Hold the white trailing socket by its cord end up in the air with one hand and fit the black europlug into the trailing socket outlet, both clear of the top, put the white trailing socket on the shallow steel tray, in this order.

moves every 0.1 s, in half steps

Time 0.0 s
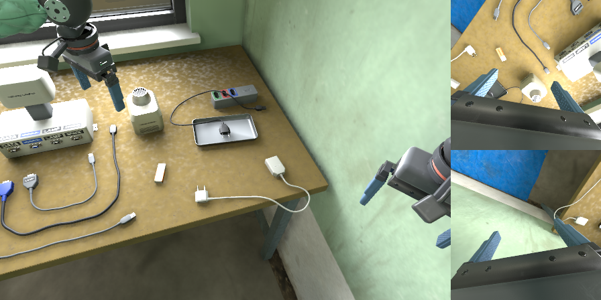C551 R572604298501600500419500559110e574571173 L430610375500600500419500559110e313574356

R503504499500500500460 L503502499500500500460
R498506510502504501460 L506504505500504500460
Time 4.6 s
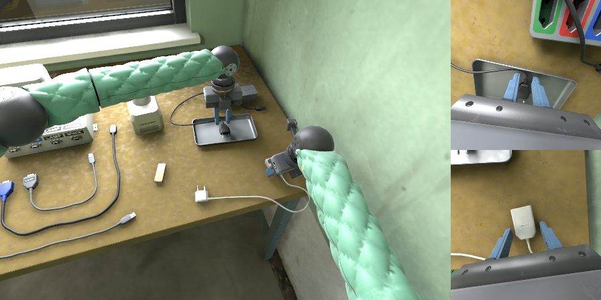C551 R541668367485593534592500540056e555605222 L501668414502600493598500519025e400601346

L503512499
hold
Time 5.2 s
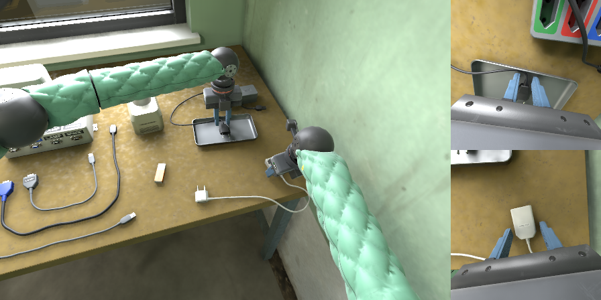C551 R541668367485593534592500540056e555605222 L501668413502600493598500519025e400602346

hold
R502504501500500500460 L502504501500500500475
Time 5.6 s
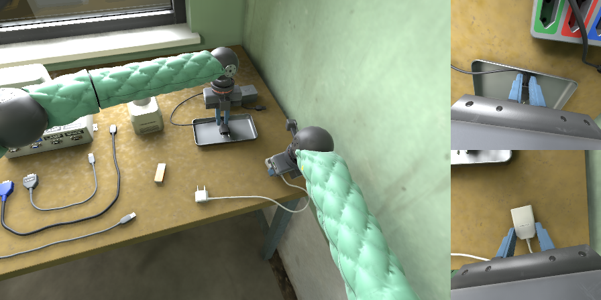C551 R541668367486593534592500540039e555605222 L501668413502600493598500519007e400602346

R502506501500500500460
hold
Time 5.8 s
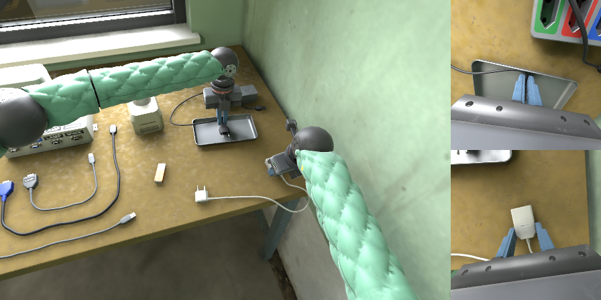C551 R541668367486593534592499540039e555605222 L500668413502600493598500519006e400602346

hold
hold
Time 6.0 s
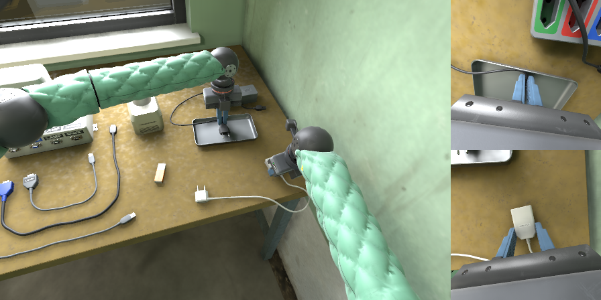C551 R541668367486593534592499540039e555605222 L500668413502600493598500519006e400602346

hold
R502504501
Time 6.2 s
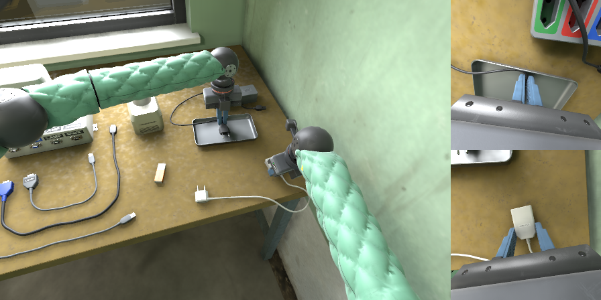C551 R541668367486593534592499540039e555605222 L500668413502600493598500519006e400602346

R502498501 L504498502
R501490503 L502488501
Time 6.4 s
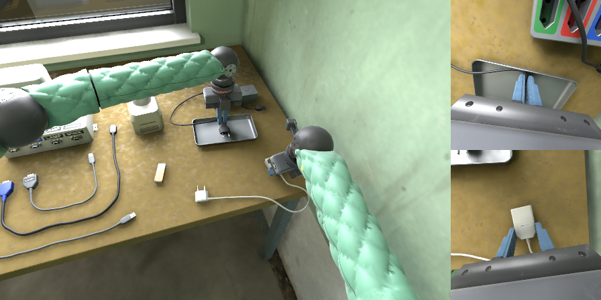C551 R541667367486593534592499540039e555605222 L501667414502600493598500519006e400602346

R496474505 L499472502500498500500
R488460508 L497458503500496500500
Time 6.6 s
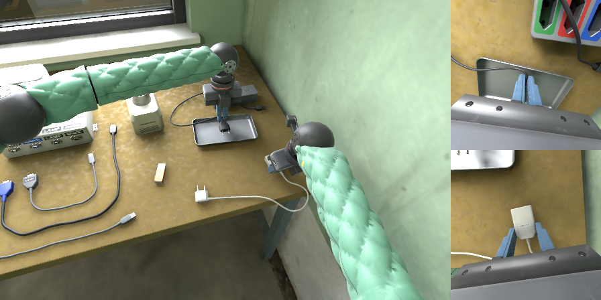C551 R540664368486593534592499540039e555603222 L500664414502600493598500520006e399600347

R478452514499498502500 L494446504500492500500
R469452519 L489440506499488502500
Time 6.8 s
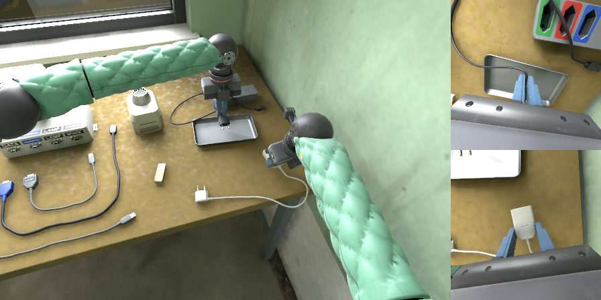C551 R538658369485593534592500540039e555601223 L499657414502600494597499523006e397597348

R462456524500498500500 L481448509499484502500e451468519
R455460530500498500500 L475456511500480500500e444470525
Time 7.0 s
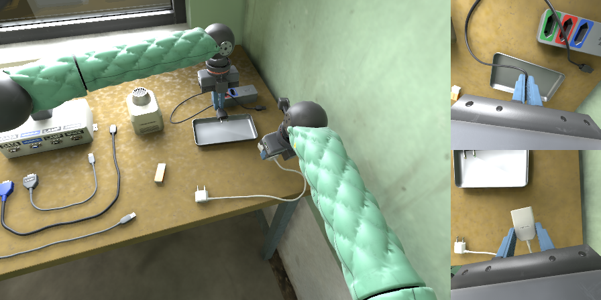C551 R533653372485593534591500541039e554598225 L496651415502600494595500530006e394594349

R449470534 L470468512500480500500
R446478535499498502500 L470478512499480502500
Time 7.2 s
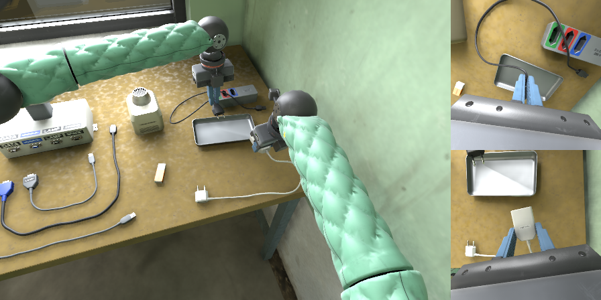C551 R527650375485593534591500541039e552596229 L492648416503600494593500537006e390592351

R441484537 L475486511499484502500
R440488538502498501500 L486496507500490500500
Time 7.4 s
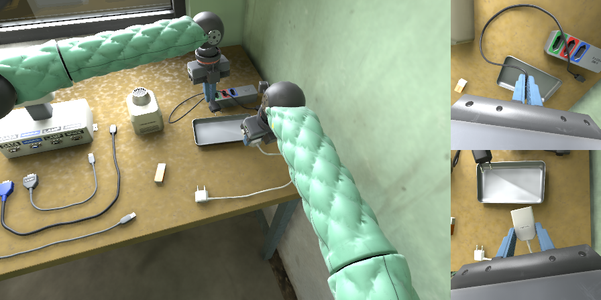C551 R520647379484593533591500542039e549595233 L490646417503600494591500542006e387591352

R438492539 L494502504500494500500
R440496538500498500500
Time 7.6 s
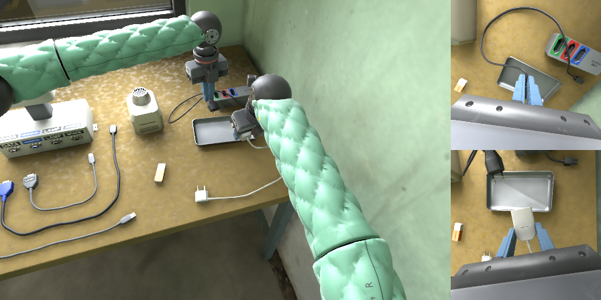C551 R513646383484593534590500543039e546594237 L489646417503600494590500544006e385591353

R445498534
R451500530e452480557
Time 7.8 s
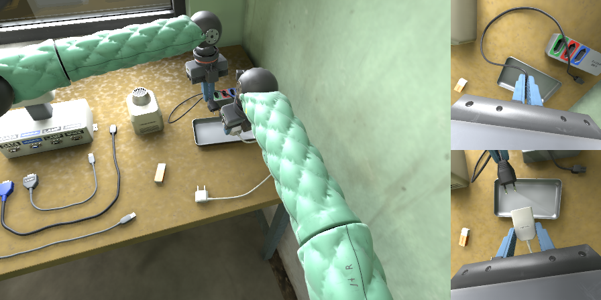C551 R507646387484593533590500543039e542594242 L489646417503600494590500544006e385591353

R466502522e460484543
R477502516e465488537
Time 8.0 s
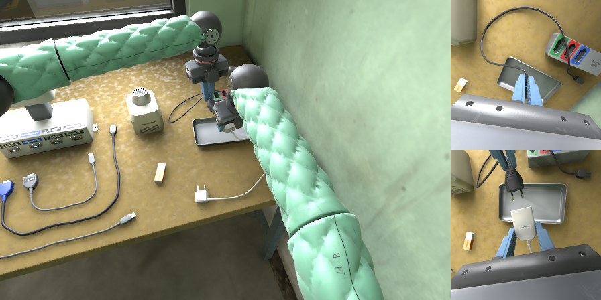C551 R504646389484593533590500543039e539593245 L489646417503600494590500544006e385591353

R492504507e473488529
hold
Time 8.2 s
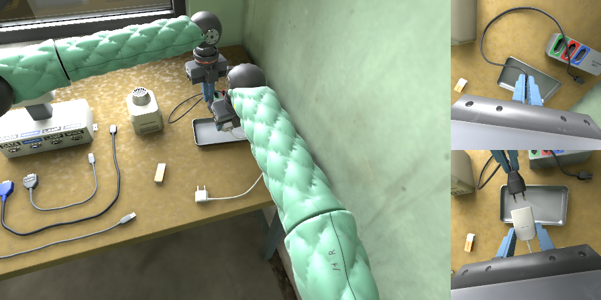C551 R503646390484593534590500543039e538593246 L489646417503600494590500544006e385591353

hold
hold
hold
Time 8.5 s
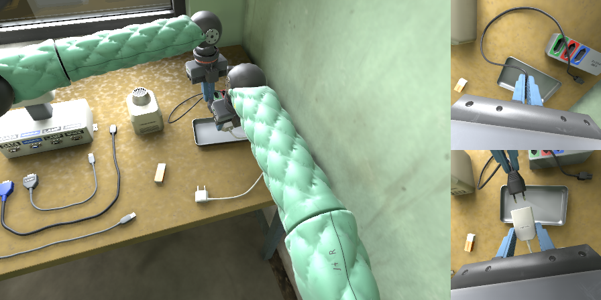C551 R503646390484593534590500543039e538593246 L489646417503600494590500544006e385591353

hold
R502504501 L505504498495502497500
